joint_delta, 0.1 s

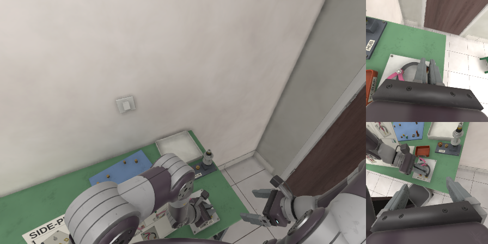R joints 53 8 31 135 64 43 14, 266 -233 256, 36 55 -75, 79 -61 -7, 94. L joints -43 31 68 86 163 51 -2, 311 -118 80, 34 -63 -70, -88 -47 0, 11. Torso joints 810. Base. Camera 23 0 889, 72 1 -70, 1 -100 0

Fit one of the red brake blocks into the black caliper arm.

R500501499499499500502500 L500515499487498500504489 B500500500
